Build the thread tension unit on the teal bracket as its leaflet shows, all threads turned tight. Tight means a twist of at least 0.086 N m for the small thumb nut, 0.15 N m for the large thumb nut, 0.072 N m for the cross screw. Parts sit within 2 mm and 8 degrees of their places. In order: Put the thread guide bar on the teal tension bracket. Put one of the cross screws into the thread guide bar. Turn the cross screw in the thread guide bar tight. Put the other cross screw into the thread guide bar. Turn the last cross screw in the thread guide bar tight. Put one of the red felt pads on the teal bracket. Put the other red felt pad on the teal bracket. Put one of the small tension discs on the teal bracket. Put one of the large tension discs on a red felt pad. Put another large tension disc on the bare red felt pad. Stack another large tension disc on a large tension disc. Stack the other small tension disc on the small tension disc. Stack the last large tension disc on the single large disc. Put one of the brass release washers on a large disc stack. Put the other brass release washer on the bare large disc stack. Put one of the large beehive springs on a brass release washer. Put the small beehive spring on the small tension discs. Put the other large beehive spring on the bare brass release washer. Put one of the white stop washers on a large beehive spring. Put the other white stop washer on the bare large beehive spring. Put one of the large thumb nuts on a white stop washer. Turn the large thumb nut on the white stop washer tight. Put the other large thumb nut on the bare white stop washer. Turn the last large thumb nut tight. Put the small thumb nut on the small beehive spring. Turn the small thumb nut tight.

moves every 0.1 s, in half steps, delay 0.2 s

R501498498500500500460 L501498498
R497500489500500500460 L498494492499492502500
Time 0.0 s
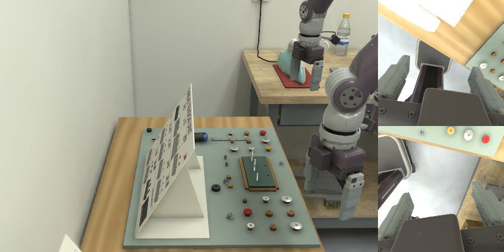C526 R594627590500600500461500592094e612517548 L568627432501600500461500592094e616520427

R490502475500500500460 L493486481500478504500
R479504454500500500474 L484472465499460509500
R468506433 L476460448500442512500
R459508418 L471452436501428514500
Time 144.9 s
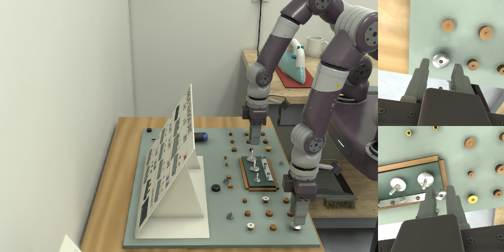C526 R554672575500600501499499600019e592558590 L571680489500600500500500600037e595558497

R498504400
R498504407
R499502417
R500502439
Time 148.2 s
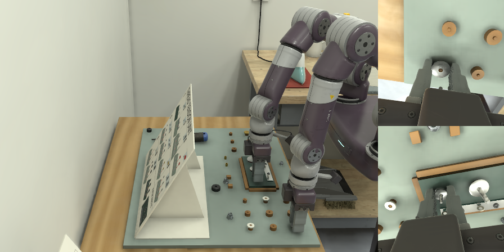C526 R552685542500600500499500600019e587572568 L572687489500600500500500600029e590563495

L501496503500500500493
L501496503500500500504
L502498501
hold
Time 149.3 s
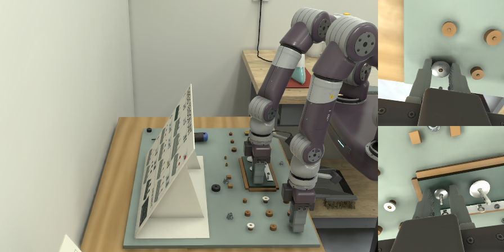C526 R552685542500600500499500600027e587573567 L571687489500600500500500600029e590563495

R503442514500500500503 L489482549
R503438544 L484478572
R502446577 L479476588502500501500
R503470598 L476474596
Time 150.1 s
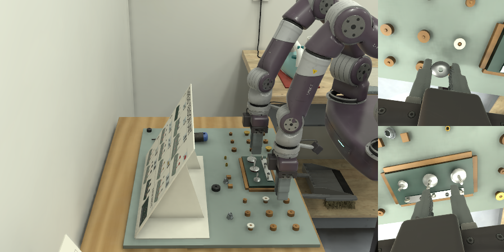C526 R553672565500600499499501600030e592560582 L564679515500600499500501600029e593558512

R505510614 L478472597
R505510614 L476474596
R505508614 L475474595
R504510613 L476476589
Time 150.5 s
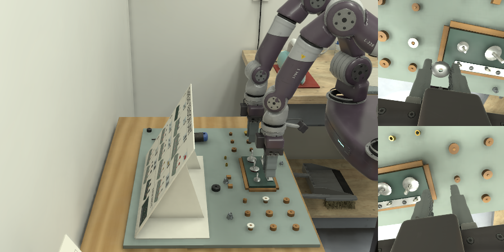C526 R554674589500600499499501600030e591558594 L559673535500600499499501600029e594557523

R504510613 L480478579503498502500
R504510608 L487484560
R504512596 L490488539502500501500
R505520564 L496494518
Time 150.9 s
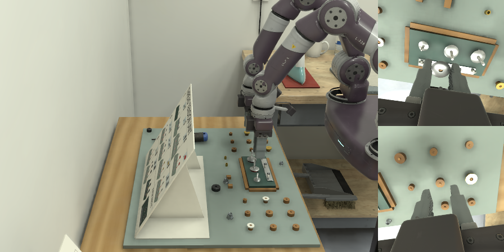C526 R554676612500600499499501600030e590559607 L554668553500600499499500600029e594557531

R502524532
R501516510
hold
hold
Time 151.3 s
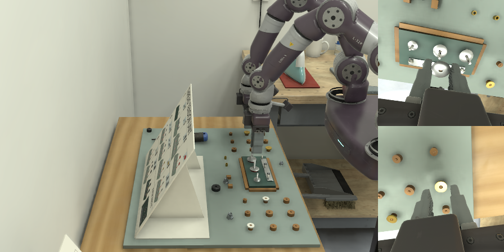C526 R555680624500600499499501600030e588562615 L553668557500600500499500600029e593558534

R503498499
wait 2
L502498497
R502498497 L500498496
hold
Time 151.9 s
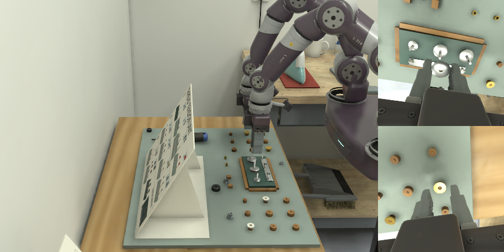C526 R555681624500600500499500600030e588562616 L553668557500600500499500600029e593558533

hold
hold
L503514499
L503530499
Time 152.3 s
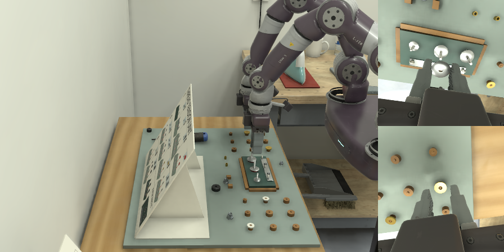C526 R555681624500600500499500600030e588562615 L553668556500600500499500600029e593558533

L501534498
L502530497
L504524498
L504518498
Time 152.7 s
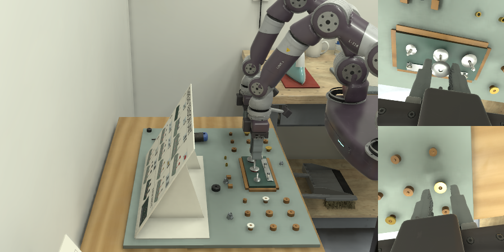C526 R555681624500600500499500600030e588562615 L553674556500600500499500600029e591561535

L501508498
hold
hold
R502514497 L503510499
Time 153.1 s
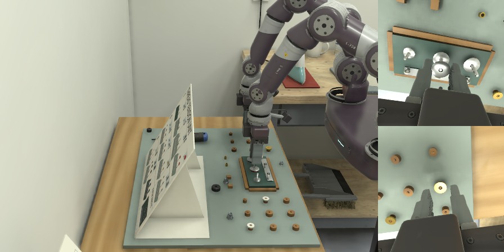C526 R555681624500600500499500600030e588562615 L553677556500600500499500600029e589563536

R502528497 L503520499
R501530498 L501524498
R501522498 L501522498
R504512498 L503518499
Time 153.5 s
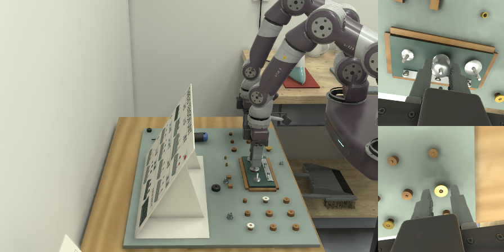C526 R555685624500600500499500600030e586564616 L553680556500600500499500600029e588565536

R504502498500500500487 L503512499
L503506499
L501502498500500500510
L501500498500500500508
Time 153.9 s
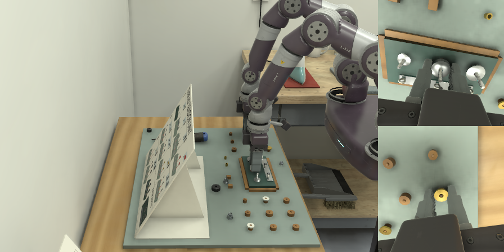C526 R555687624500600500499500600021e584567616 L553684556500600500499500600029e586567537

hold
R501498498500500500493
R501498498500500500504
hold
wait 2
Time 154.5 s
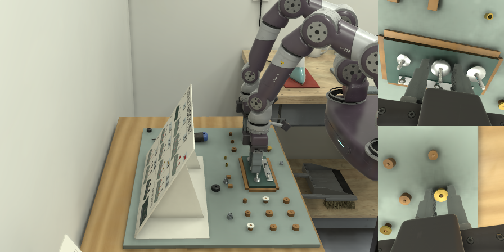C526 R555687623500600500499500600021e584567616 L553684556500600500499500600037e586568538

hold
R501492498 L503492499
R500486496 L503482499
R501482472 L501464498
R500480446 L499448494500500500490
R499474422 L492442474
R498468405 L483448452
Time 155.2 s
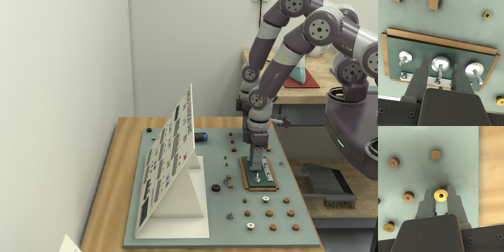C526 R555685621500600500499500600021e585565614 L553680556500600500499500600037e588565537

R497466395 L473474429
R498468393497500501500 L465504415
R497468395 L462522409
R496466396 L460524408
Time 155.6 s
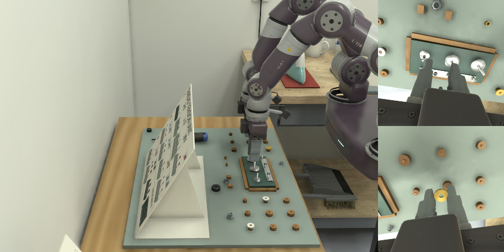C526 R554679603500600501499499600021e588561603 L549670547500600500499500600027e590559529

R497468402 L463522407
R499472410 L463522407499502502500
R500478432 L463522407
R499486455 L462522409
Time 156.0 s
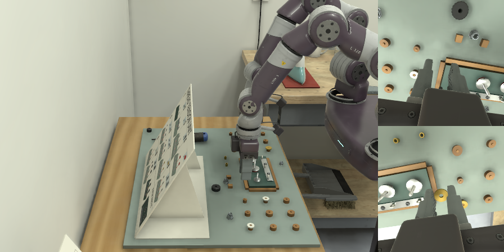C526 R553673581499600501500499600021e592558592 L541675528500600501499499600027e583563520

R499492478 L465520415497500501500
L469518425
L476512443
L485508463
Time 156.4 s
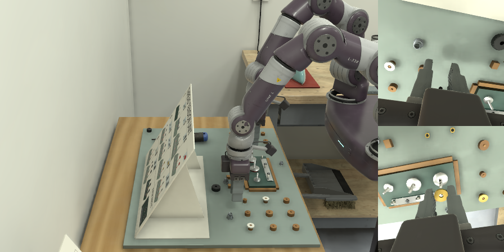C526 R552670571500600500499500600021e593558587 L533680509500600501500499600027e577569509

L494504482
hold
hold
hold
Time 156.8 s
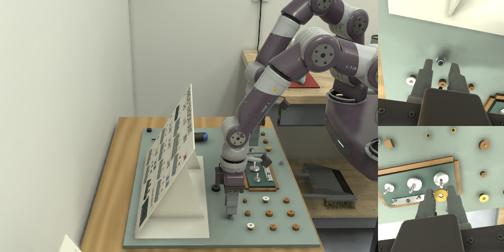C526 R552670571500600500499500600021e593558587 L529682500500600501500499600027e574572504

hold
hold
R503498502 L501498503
hold
hold
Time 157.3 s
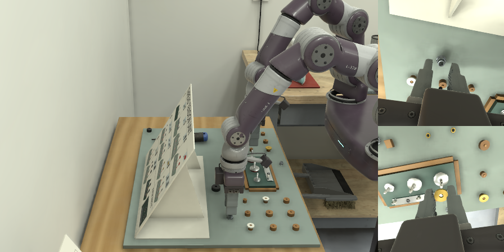C526 R552670571500600500499500600021e593558587 L529682500500600500500500600027e574572504

hold
R502512501
R502526501
R502528501
R502522501
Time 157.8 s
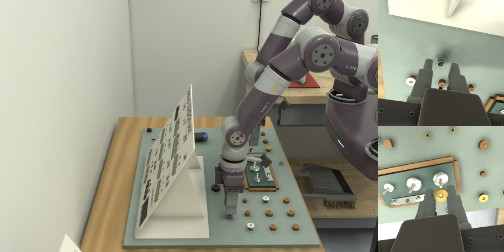C526 R552670571500600500499500600021e592558587 L529682501500600500500500600027e574572504

R500518500 L503498502
R502516501
hold
hold
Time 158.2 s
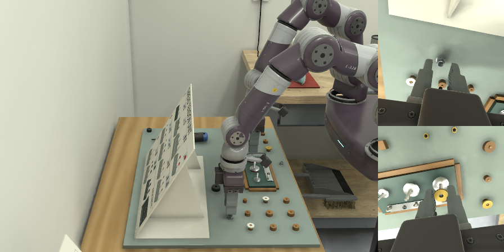C526 R552676571500600500499500600021e589561586 L529682501500600500500500600027e574572504

hold
R502508501
R502516501
R502520501
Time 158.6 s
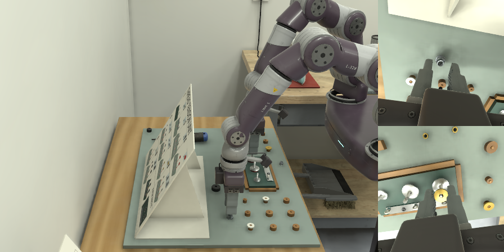C526 R552677571500600500499500600021e589562586 L529682501500600500500500600027e574572504

R502520501
R502516501
R502510501
R502506501
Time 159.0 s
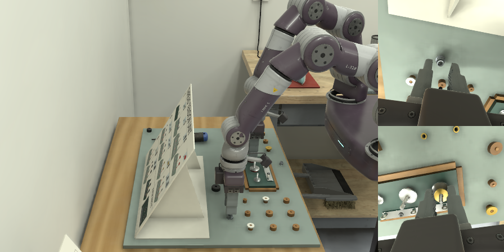C526 R552681571500600500499500600021e587565585 L529682501500600500500500600027e574572504

R502504501500500500510
R502500501500500500508
hold
R502498501
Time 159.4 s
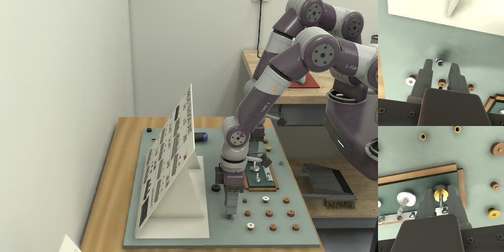C526 R552683571500600500499500600031e586566584 L529682501500600500500500600027e574572504

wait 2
R502492501
R502482501
R503464502
R509452508
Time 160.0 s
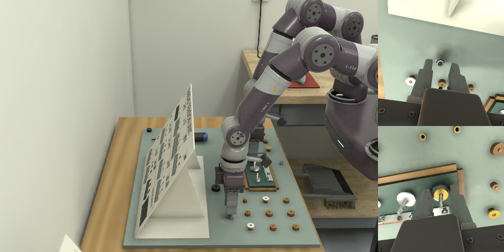C526 R552683571500600500499500600029e586566584 L529682501500600500500500600027e574572504

R523452528
R540464550
R550494564
R556522569
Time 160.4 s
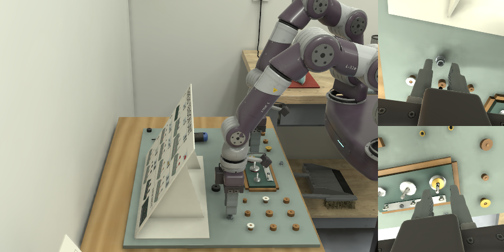C526 R554674573499600500499500600029e591559588 L529682501500600500500500600027e574572504

R553536567
R546534559
R537524544
R524514529
